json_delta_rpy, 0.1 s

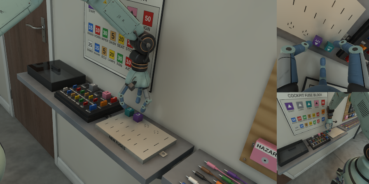R 460 -309 78, 0 0 -100, 27 96 0, 64, tips 0 -41 146, 34 20 146, -34 20 147. Base. Camera -297 -698 552, 80 40 -44, 49 -86 11

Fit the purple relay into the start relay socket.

{"arm": {"position": {"x": -0.4, "y": -0.8, "z": -3.6}, "rotation": {"roll": 0.1, "pitch": 0.0, "yaw": 0.0}}}
